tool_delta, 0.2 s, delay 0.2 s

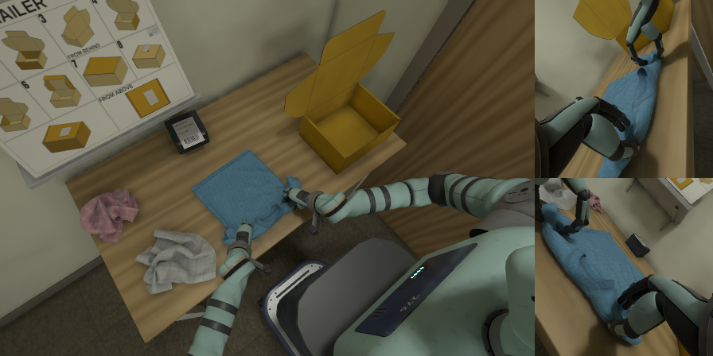R 108 867 312, -10 99 8, -74 -13 65, 27, tips 13 19 104, 18 59 105, 3 59 105. L -38 867 200, 0 99 13, -2 13 -99, 27, tips 13 -19 104, 18 -59 105, 4 -59 105. Base. Camera 897, 3 91 42, 100 -3 0

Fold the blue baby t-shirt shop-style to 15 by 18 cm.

R505472491515500495499t500499500i500501500m500500500 L518521493486499499501t500500500i500500500m500500500
